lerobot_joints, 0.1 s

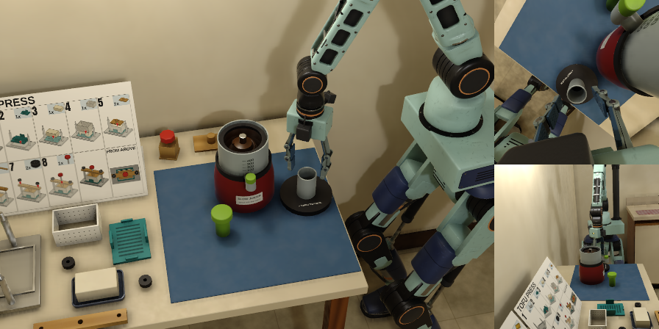R joints 3 23 -8 133 9 25 -68, 367 -59 116, -1 1 -100, 77 -64 -1, 72. Torso joints 367. Camera 837 1043 1320, -19 -68 -71, -96 29 -2
{"j1.pos": 2.8, "j2.pos": 22.7, "j3.pos": -8.3, "j4.pos": 133.3, "j5.pos": 8.7, "j6.pos": 24.9, "j7.pos": -68.5, "grip.pos": 52, "t1.pos": 366.7}

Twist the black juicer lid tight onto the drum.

{"j1.pos": 3.6, "j2.pos": 25.5, "j3.pos": -7.5, "j4.pos": 133.2, "j5.pos": 9.3, "j6.pos": 22.1, "j7.pos": -69.0, "grip.pos": 51, "t1.pos": 366.7}
